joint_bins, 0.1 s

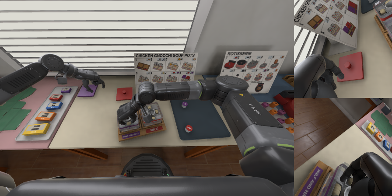R joints 79 18 -93 108 85 -51 -15, 306 98 96, 0 0 -100, -23 97 0, 17, tips 15 24 124, 15 68 125, 7 44 66, -10 41 60, -22 40 54. L joints 79 65 -77 94 106 -60 -38, 489 291 162, 1 -1 -100, -50 87 -1, 33, tips 15 -13 124, 15 -80 125, 6 -43 74, -10 -41 66, -21 -39 60. Torso joints 302. Base. Head -1 50. Camera 86 2 586, 62 -1 -79, -1 -100 0

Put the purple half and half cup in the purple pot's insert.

138 132 131 135 129 127 145 52 128 128 128 128 128 128 128 130 130 128 128 129 128 128 128 128 128 128 128 128 128 128 89 128 128 128 128 128 128 128 128 128 128 128 128 128 128 128 128 128 128 128 128 128
